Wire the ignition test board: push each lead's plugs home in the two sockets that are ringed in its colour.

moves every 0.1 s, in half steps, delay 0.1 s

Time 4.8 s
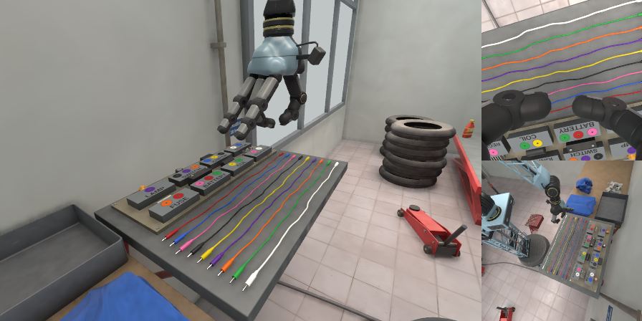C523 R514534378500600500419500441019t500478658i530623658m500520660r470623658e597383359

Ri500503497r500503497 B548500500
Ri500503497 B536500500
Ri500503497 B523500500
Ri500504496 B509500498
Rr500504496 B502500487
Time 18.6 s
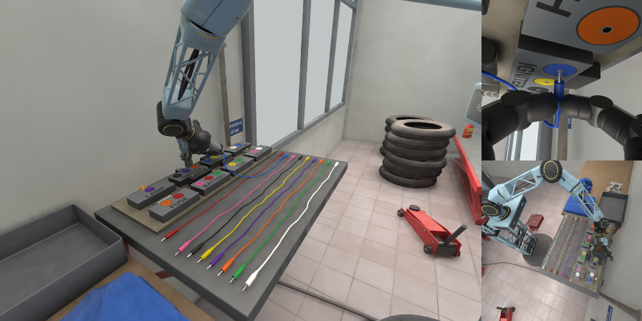C523 R461580461520567571404500527002t500484658i530595677m500509660r470594677e512462348

R496494486497500501500t500511493m500482488
R495496484496500502500t500512492m500481487
R495498484t500510493m500484489
R495498484495500502500t500507496i500499500m500489493r500499500
R495500484t500506496m500491494
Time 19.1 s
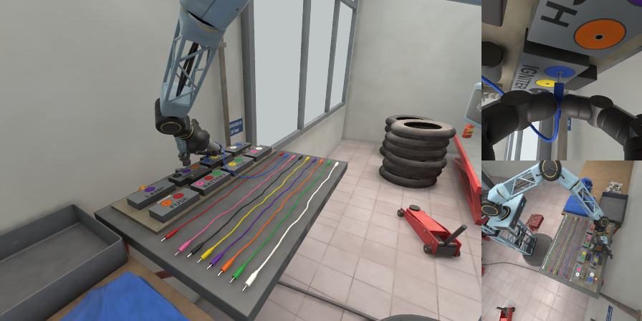C523 R460579458519569570404499527002t500484659i530595677m500509660r470594677e512460347

R496500491
Rr500501500
R500500500i500501500
hold
hold
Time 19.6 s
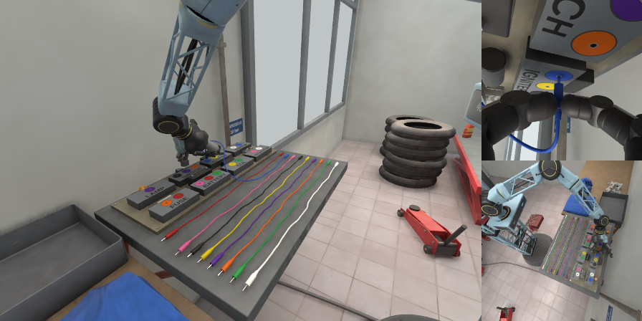C523 R460579455519570569404500527002t500484658i530594677m500509660r470594677e512458347

hold
hold
hold
R500502500t500507496i500501499m500489494r500501499
Rt500510494m500485490
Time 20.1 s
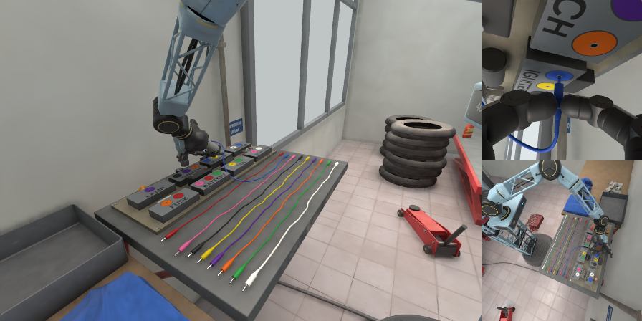C523 R460579455519570569404500527002t500484658i530595677m500509660r470595677e512458347

R500506500t500511493m500482488
R500510500t500513492m500479486
R500514500t500516490m500476483
R502516501t500518488i500499500m500473480
R502518501t500519487m500471477r500499500
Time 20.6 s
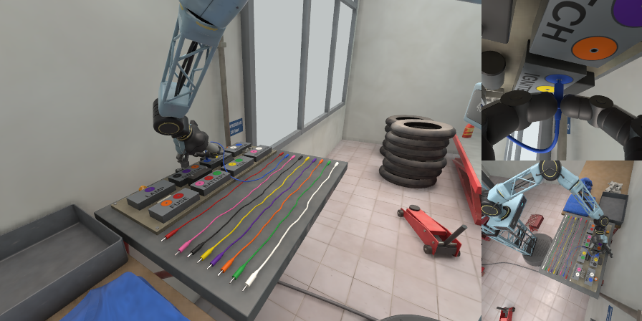C523 R460580455519570569404500527002t500484658i530595676m500509660r470595676e512459347

R501522503t500521485m500468474
hold
hold
hold
R501510503
